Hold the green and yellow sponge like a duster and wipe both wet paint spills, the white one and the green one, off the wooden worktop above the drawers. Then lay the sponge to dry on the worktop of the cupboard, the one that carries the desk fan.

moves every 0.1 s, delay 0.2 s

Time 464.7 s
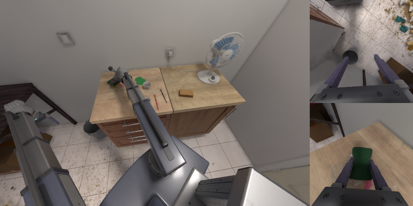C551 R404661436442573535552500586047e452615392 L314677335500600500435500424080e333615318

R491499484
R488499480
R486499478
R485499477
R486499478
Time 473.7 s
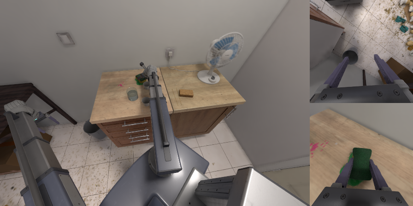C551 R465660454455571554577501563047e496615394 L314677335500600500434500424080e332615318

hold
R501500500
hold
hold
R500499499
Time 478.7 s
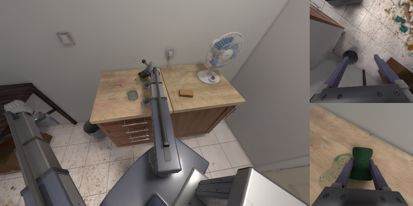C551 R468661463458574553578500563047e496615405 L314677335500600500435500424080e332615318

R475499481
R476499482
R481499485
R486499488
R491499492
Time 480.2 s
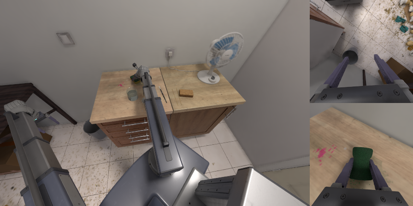C551 R452661451458573553578500563047e484615394 L314677335500600500435500424080e332615318

R496499496
R497499496
R498499495
R499499494
R501499493
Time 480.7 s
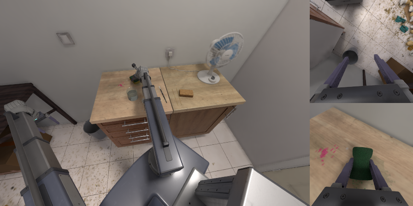C551 R451661450458573553578500563047e483615392 L314677335500600500435500424080e332615318

R503499492
R506499490
R511500487
R516500485
R519499485
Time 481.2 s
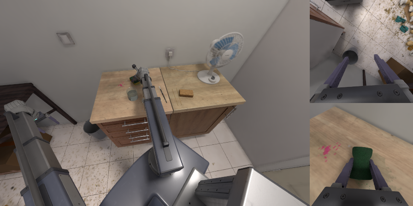C551 R453661446457573553578500563047e485615388 L314677335500600500435500424080e333615318

R518499486
R513500490
R508500494
R505500497
hold
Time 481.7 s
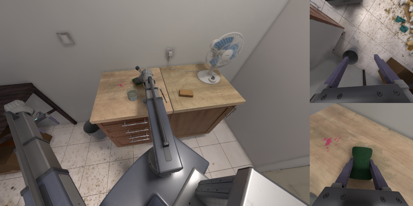C551 R460661440457573553578500563047e491615382 L314677335500600500435500424080e332615318

hold
R502500499
hold
hold
R502499499
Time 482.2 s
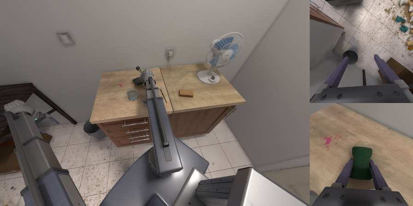C551 R460661440457573553578500563047e491615382 L314677335500600500434500424080e333615318

hold
hold
hold
hold
hold
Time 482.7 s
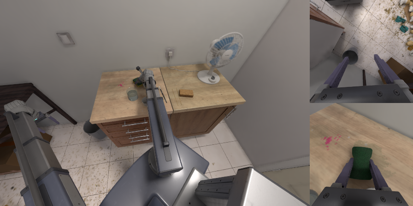C551 R461661440457573553578500563047e492615382 L314677335500600500435500424080e333615318

hold
hold
R502497500501500501500
R504493502503500502500
R507488505506500505500
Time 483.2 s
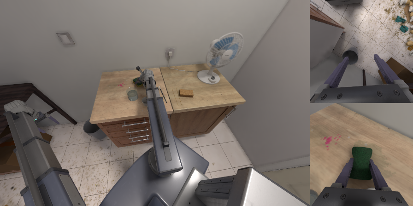C551 R461661440457573553578500563047e492615382 L314677335500600500435500424080e333615318

R510483509508501506500
R518484516507502505500
R526488523505504504500
R534493530503505502500
R539497531501505501500
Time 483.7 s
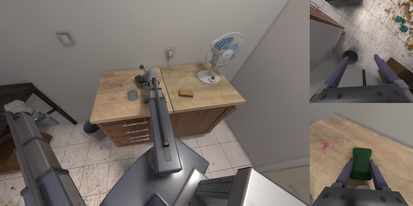C551 R466655445453564560579500561047e497615381 L314677335500600500435500424080e332615318

R544499526500506500500
R548499519500506500500
R551498510500506500500
R553498505500506500500
R554499502500506500500
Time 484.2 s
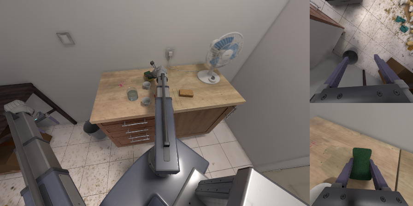C551 R490654458459563566585501553047e515615391 L314677335500600500435500424080e332615318

R555499502500506499500
R554499502500507499500
R554499502500507500500
R554499502500506500500
R555499503500506500500
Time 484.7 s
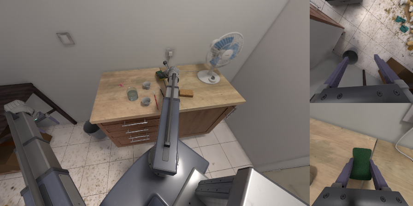C551 R517654459466563570590501543047e533615390 L314677335500600500435500424080e332615318

R552499503500506499500
R548501502499506499500
R537504501497505498500
R526507501495503498500
R515510500494502498500
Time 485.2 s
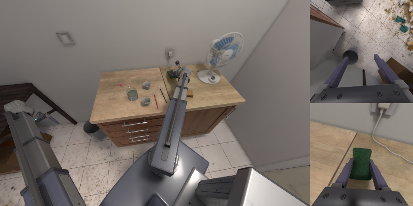C551 R542655460473564572594500535047e550615392 L314677335500600500435500424080e332615318

R510511500493501497500
R505509499494501497500
R502505500496500498500
R501502499
hold
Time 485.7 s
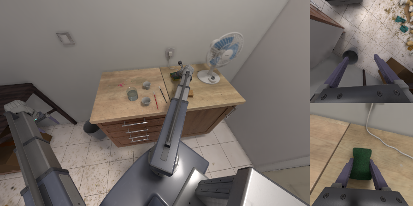C551 R547660460477572566594500533047e552615396 L314677335500600500434500424080e332615318

hold
hold
R500499499500500500533
hold
hold
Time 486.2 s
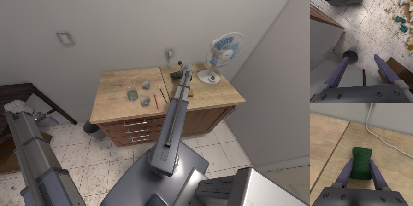C551 R547660460477573565594500533047e553615396 L314677335500600500434500424080e332615318

hold
hold
hold
hold
hold
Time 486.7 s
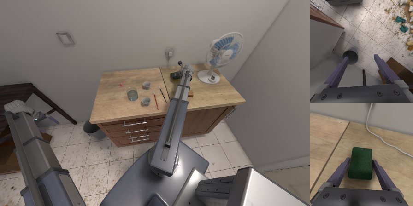C551 R547660460477573565594500533075e553615396 L314677335500600500435500424080e332615318

hold
hold
hold
hold
R499499500
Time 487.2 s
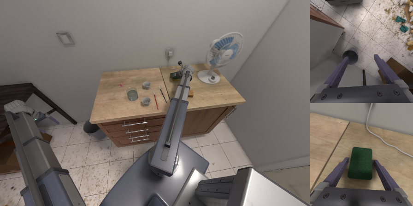C551 R547660460477573565594500533080e553615396 L314677335500600500435500424080e332615318

hold
R499499499
hold
hold
hold
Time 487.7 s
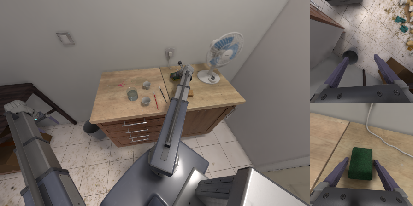C551 R547660460477573565594500533080e553615396 L314677335500600500435500424080e332615318

R499497500 L500498499
R499492500e499493500 L500492499e500493500
R500484499e500485500 L499485499e500485500
R500476499e500480498 L499477500e499480500
R500470499e501476497 L500471500e500476500
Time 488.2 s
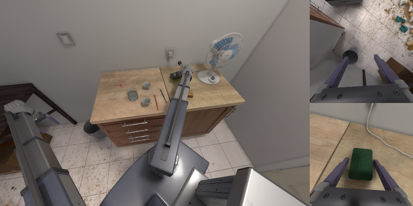C551 R543658462477573565594500534080e549613398 L311675334500600500435500424080e330613318

R500468499e500475497 L500468499e500475500
R500470499e500476498 L500469499e500476500
R500471499e500476499 L499469499e500476500
R500472500e500476500 L500469500e500476500
R500471499e500476499 L500469499e500476500
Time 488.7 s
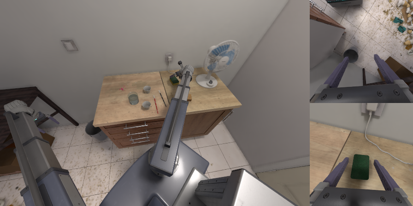C552 R548657456477571566594500533080e553612391 L314675331500600500434500425080e333612314

R499471499e500476499 L500469499e500476500
R499471499e500476499 L500469499e500476500
R500475500e499476502 L500473500e500476500
R500482500e499480503 L500480500e500480500
L499489499
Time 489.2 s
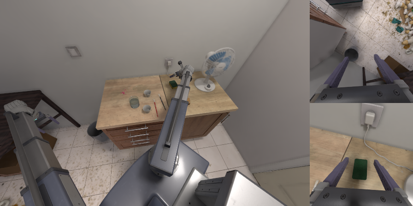C550 R550658458477572566595500532080e555613394 L316676334500600500434500425080e334613318

hold
hold
L500500500
hold
hold
